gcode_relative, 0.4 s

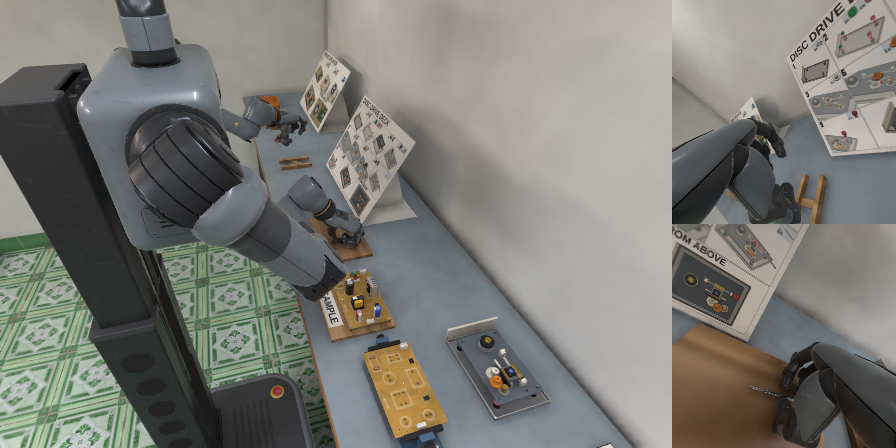R 408 169 9, 1 5 -100, 96 -27 0, 3, tips 17 32 108, 25 60 109, 6 44 75, -13 40 67. L 359 620 150, 20 28 -94, -74 -59 -33, 20, tips 17 -21 108, 26 -71 109, 6 -44 74, -13 -40 66. Base. Camera 132 -642 714, 23 77 -60, 96 -29 0

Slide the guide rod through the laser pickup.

T1 G91 G1 X0.0 Y0.0 Z0.0 A0.0 B0.0 C0.0 S0.0
T1 M100 (thumb) -0.6 6.4 -0.1
T1 M100 (index) -1.3 -8.7 0.0
T2 G91 G1 X0.0 Y0.0 Z0.0 A0.0 B0.0 C0.0 S20.2
